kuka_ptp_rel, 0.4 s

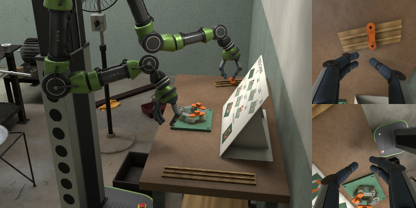R joints -28 -17 121 -24 -71 -141, 386 -107 97, 0 0 -100, -99 17 0, 26, tips 0 -22 145, 12 21 146, -12 21 146. L joints 36 12 85 19 -62 150, 519 501 68, 0 -1 -100, 98 18 0, 24, tips 0 21 146, 12 -20 146, -12 -20 146. Torso joints 756. Base. Camera 825 -1350 820, -32 84 -44, 94 35 -3

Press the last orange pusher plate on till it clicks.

R: PTP_REL {A1 -0.01, A2 -0.06, A3 0.07, A4 -0.01, A5 0.01, A6 0.02}
L: PTP_REL {A1 1.49, A2 3.68, A3 -5.62, A4 -5.18, A5 3.58, A6 7.88}
L: GRIP(24.3)
